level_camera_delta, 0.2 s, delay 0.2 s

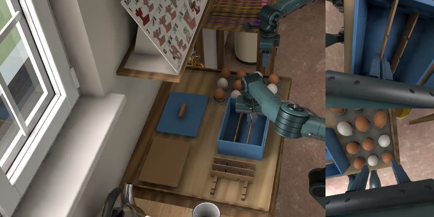R 269 1258 1432, 0 100 0, 28 0 96, 53. L 181 1349 1179, 1 100 0, -96 1 29, 2. Base. Camera 1428, -8 72 69, 99 11 0

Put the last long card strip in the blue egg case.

L500531500500500500498
